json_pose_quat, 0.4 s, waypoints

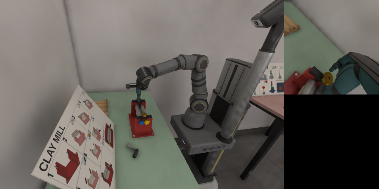R 436 -56 134, 0 0 -100, -11 -99 0, 25, tips 12 13 104, 13 64 105, 5 37 58. Base. Camera 567 614 536, -19 -85 -48, -98 19 5
{"arm": {"position": [0.436, -0.056, 0.134], "rotation": [0.001, 0.999, -0.055, 0.000], "gripper": 0.025, "thumb": [0.012, 0.013, 0.104], "index": [0.013, 0.064, 0.105], "middle": [0.005, 0.037, 0.058]}, "base": [0.000, 0.000, 0.000]}

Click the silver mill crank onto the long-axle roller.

{"arm": {"position": [0.436, -0.056, 0.156], "gripper": 0.023, "thumb": [0.013, 0.015, 0.104], "index": [0.013, 0.063, 0.105], "middle": [0.005, 0.037, 0.062]}}
